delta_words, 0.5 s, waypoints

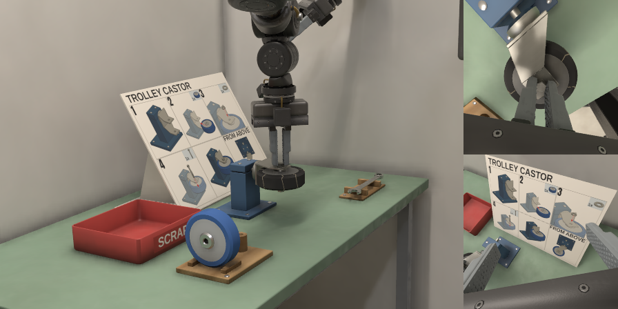R 122 103 1710, -77 63 -6, -11 -5 99, 110. L 88 339 1419, 0 100 0, 100 0 9, 12. Base. Camera 472, -1 22 97, 100 4 0

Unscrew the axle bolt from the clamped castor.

R right 0 tipaway 0 L right 0 ccw 66 close 12 B500500500
